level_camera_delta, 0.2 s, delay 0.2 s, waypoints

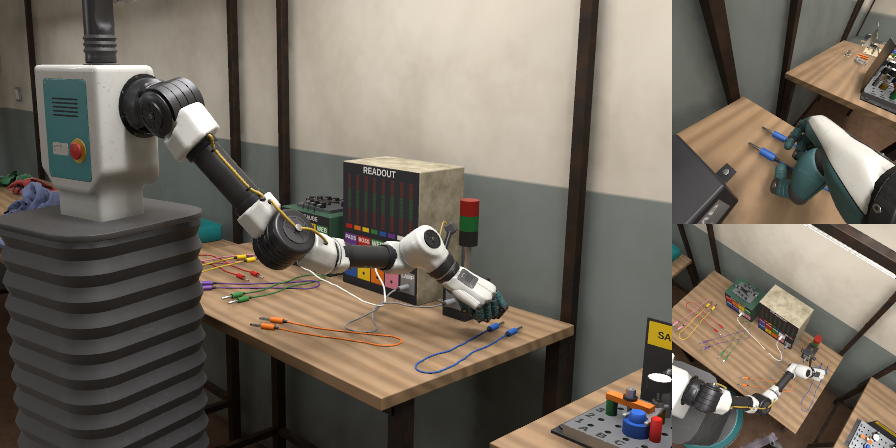R 324 548 1591, 25 89 38, 83 0 -55, 13, tips 17 27 107, 17 66 108, 6 43 74, -10 40 66, -21 39 59. Base. Camera 1435, 0 21 98, 100 0 0

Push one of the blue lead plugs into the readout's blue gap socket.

R509511506500500500501t500499500i500500500m500500499r500500499l499500499 B500500500
